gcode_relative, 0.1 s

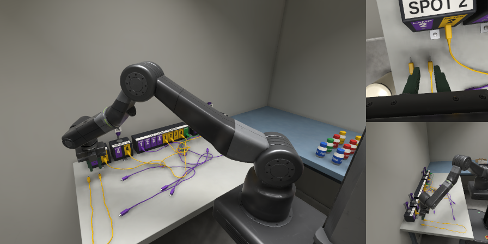R 624 440 63, 20 -2 -98, -4 -100 1, 27. Base. Camera -173 452 585, 78 -48 -40, -53 -85 -2

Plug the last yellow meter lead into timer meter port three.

G91 G1 X-1.6 Y11.9 Z-2.3
